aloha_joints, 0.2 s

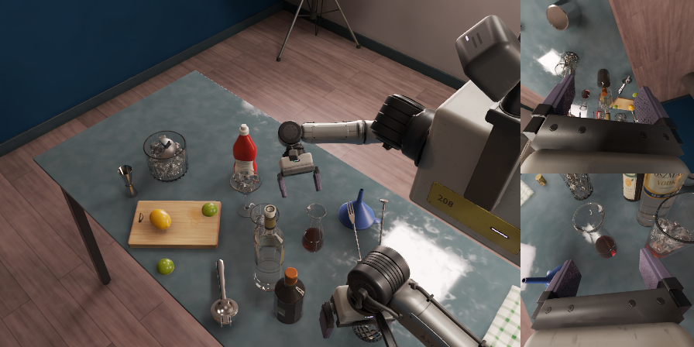R joints -48 13 59 109 98 -100 -96, 67 -473 160, 43 68 -59, 82 -57 -6, 94. L joints 87 14 -77 105 89 -96 143, 443 -42 431, 1 -11 -99, 80 -60 8, 94. Torso joints 504. Base. Camera 875 146 1277, -50 -49 -72, -70 72 0
[1.516, 0.244, -1.349, 1.824, 1.557, -1.673, 2.498, 1.00, -0.840, 0.221, 1.028, 1.904, 1.713, -1.745, -1.670, 1.00, 0.504, 0.000, 0.000, 0.000]

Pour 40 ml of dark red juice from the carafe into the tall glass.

[1.516, 0.243, -1.349, 1.823, 1.556, -1.673, 2.497, 1.00, -0.826, 0.190, 0.988, 1.840, 1.664, -1.730, -1.819, 1.00, 0.504, 0.000, 0.000, 0.000]
